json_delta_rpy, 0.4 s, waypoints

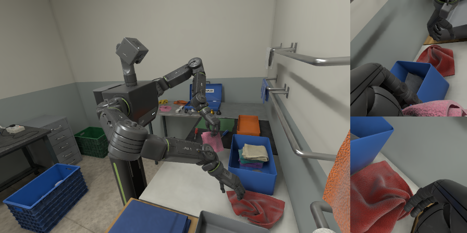R 595 -199 903, 5 0 -100, 100 0 5, 45, tips 12 11 105, 18 68 105, 3 68 106, -10 68 102, -23 70 91. L 477 54 1014, 8 -6 -100, -85 52 -10, 5, tips 9 -23 105, 22 -40 105, 4 -42 106, -11 -40 103, -23 -40 91. Base. Camera 618 -715 1447, -38 84 -38, 92 38 -9

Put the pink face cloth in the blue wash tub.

{"right": {"position": {"x": 0.0, "y": 0.2, "z": -0.1}, "grip": 0.56, "thumb": {"thumb_x": -0.1, "thumb_y": -0.1, "thumb_z": -0.2}, "index": {"index_x": 0.2, "index_y": 0.4, "index_z": -0.3}, "middle": {"middle_x": 0.0, "middle_y": 0.2, "middle_z": 0.0}, "ring": {"ring_x": 0.1, "ring_y": -0.5, "ring_z": 0.2}, "little": {"little_x": 0.0, "little_y": -0.6, "little_z": 0.5}}, "left": {"position": {"x": 43.5, "y": 66.0, "z": 56.8}, "rotation": {"roll": 3.2, "pitch": 5.4, "yaw": 22.1}, "grip": 0.00, "thumb": {"thumb_x": 5.2, "thumb_y": -24.3, "thumb_z": -7.9}, "index": {"index_x": -4.9, "index_y": 9.7, "index_z": -4.5}, "middle": {"middle_x": -0.1, "middle_y": 7.6, "middle_z": -3.8}, "ring": {"ring_x": 0.4, "ring_y": 0.8, "ring_z": -0.7}, "little": {"little_x": 0.0, "little_y": -0.3, "little_z": 0.0}}, "base": {"forward": -0.1, "left": 0.0, "turn_left": 0.0}}
